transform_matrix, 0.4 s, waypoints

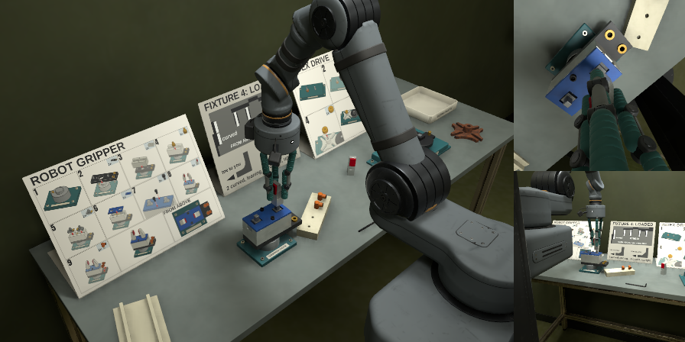R 555 -18 164, 0 -2 -100, -4 -100 2, 24. Base. Camera -95 592 884, 61 -52 -59, -65 -76 -1
matrix: 0.999 -0.044 -0.002 0.555 -0.044 -0.999 -0.016 -0.018 -0.001 0.016 -1.000 0.164; gripper: 0.024
base: 0.000 0.000 0.000

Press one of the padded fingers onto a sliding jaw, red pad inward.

matrix: 0.999 -0.044 -0.004 0.555 -0.045 -0.999 -0.022 -0.018 -0.003 0.022 -1.000 0.159; gripper: 0.000
base: -0.001 0.000 0.000
